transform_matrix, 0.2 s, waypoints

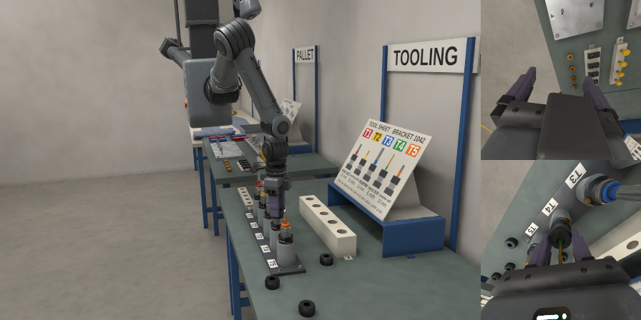R 158 -518 966, 0 0 -100, 61 80 0, 41. L 100 581 1108, 0 0 -100, 91 -41 0, 94. Base. Camera -149 -1667 1446, 16 96 -25, 98 -18 -5
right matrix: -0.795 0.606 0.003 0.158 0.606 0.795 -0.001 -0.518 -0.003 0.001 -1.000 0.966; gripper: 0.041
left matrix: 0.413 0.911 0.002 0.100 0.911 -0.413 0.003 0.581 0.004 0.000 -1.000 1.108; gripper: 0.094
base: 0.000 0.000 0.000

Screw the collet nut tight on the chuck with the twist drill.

right matrix: -0.547 0.837 0.002 0.158 0.837 0.547 -0.001 -0.518 -0.002 0.001 -1.000 0.966; gripper: 0.051
left matrix: 0.413 0.911 0.002 0.099 0.911 -0.413 0.003 0.581 0.004 0.000 -1.000 1.108
